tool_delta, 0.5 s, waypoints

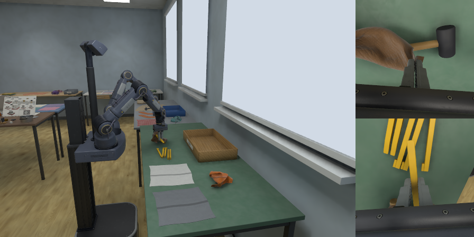R -141 595 1656, 0 100 0, -90 0 -44, 11. L -189 540 1938, 13 99 -9, 1 9 100, 2. Base. Camera 688, 0 25 97, 100 0 0

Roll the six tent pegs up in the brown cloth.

R474507502500500458489 L526494508508511518498 B500500500
